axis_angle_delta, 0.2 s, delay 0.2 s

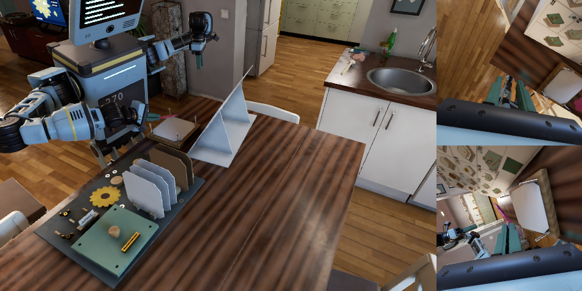R 366 -51 144, 5 88 -48, -2 -48 -88, 3. L 290 334 216, 1 -1 -100, 44 -90 1, 29. Base. Camera 1154 -691 780, -46 63 -63, 81 59 0

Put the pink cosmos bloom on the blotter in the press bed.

right position: -0.4 7.3 -3.1; rotation: -0.02 -0.02 1.00 13.6; gripper: 0.6
left position: 0.0 0.0 0.0; rotation: -0.89 -0.25 -0.39 0.1
base: 0.0 0.0 0.0
